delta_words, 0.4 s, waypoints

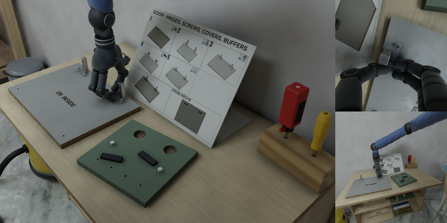R -193 634 977, 1 100 0, -57 0 -82, 4, tips 0 -14 158, 15 11 159, -15 12 160. Base. Camera 662, -1 59 81, 100 1 0

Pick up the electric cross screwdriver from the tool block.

R left 1 up 3 open 8t500497500i500505500m500504500 B500500500
